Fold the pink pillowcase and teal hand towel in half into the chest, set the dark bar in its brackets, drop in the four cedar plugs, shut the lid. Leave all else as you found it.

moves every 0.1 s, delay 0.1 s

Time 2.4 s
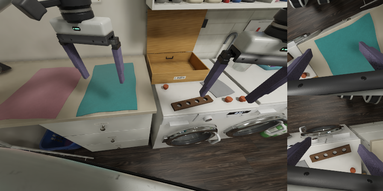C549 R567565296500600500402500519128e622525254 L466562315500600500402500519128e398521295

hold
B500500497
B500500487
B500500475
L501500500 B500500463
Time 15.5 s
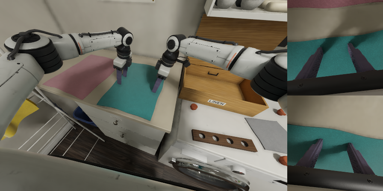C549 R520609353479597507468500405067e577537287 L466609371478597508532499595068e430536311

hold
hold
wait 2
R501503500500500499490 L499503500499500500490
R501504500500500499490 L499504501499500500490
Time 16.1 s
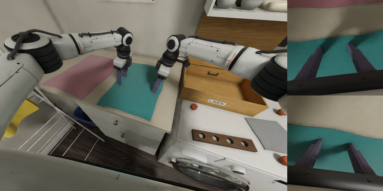C549 R520609353479597507468500405070e577537287 L466609371478597508532499595070e430536311

R501505500500500500490 L498503501500500500490
R502504500500500500490
R502504500499500500490
R502505501499500499490 L499503501500500501490
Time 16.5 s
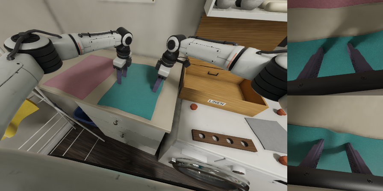C549 R520609353478597508468500405060e578537287 L466609371479597508532499595060e430536311

R502505501500500499500 L499503501500500501490
L498503500499500500490
R502504500500500500490
R502504500500500500490 L499503501500500501490
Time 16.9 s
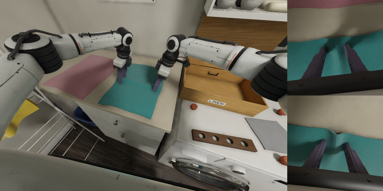C549 R520609353478597508468500405041e578538287 L466609371479597507532500595050e430536311

L499503501500500501490
R502505500499501499500
hold
hold
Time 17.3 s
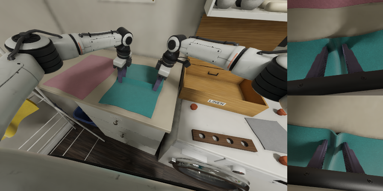C549 R520609353478597508468500405040e578538287 L466609371479597508532500595040e430536311

R502504500500500499490 L498503500500500500490
R502505500500500499490 L498503500500500500490
R503505500499500499497 L498503501500500501497
hold
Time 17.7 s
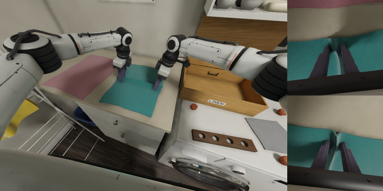C549 R520609353478597508468500405028e578538287 L466609371479597508533499595028e430536311

hold
hold
R502505500500500499490 L498503501499499500490
R502504501500500499490 L498503501499499500490
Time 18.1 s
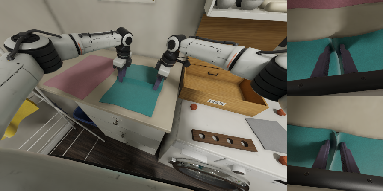C549 R520609353479597508468500405018e578538287 L466609371479597508532500595018e430536311

R502504501500500499494 L499503500500500501495
hold
hold
hold
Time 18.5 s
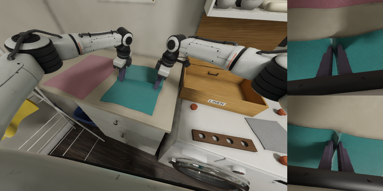C549 R520609353479597508468501405013e578537287 L466609371478597508532499595013e430536311

R501504501499501500494 L499503500499500500493
R501504501499500500494 L499504500499500500493
hold
hold
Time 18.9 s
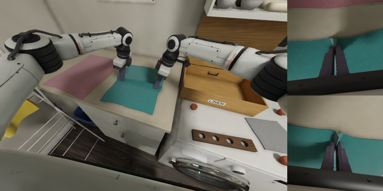C549 R520609353478597507468500405006e577538287 L466609371479597508532500595006e430536311

hold
L499503500500500501490
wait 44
R500504500
L500504500
hold
R500504501
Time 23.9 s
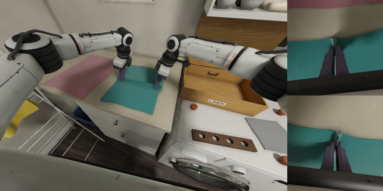C549 R520609353479597507468500405006e577538287 L466609371478597508532500595005e430536311

hold
hold
R500499500 L500499500
R500494500 L500494500
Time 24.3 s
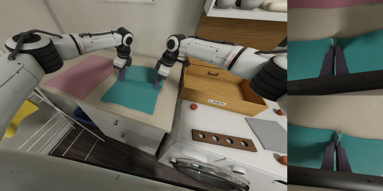C549 R520609353479597507468500405006e577538287 L466609371478597508532500595005e430536311

R501487501500500500490 L500486500
R501479500501501499500 L500479500500500499500
R500472500503501498500 L500472500502500497500
R500466500505500497500 L499467500504500495500
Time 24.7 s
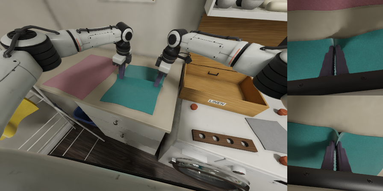C549 R520603353479597508467501405006e578535286 L466603371479597508533500595005e430534310

R500460500507500496500e504472495 L499461500506501492500e474480491
R500456500510500494500e503467493 L500456500508502489500
R500453499512501493500e504467491 L500453500510502488500
R500452499512501492500e501468490 L500452501511502487500
